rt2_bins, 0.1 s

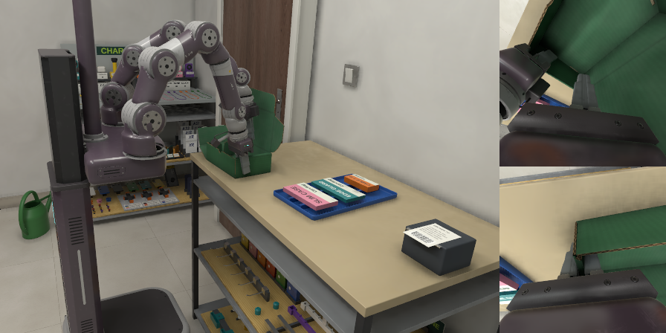R 431 -131 31, 22 0 -98, -7 100 -2, 13. L 488 -59 128, 13 -17 -98, 80 59 1, 0. Base. Camera -222 -1365 544, 45 83 -34, 88 -47 4

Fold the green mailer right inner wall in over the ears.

0 128 128 128 128 128 128 255 133 113 125 122 130 127 255 128 128 128
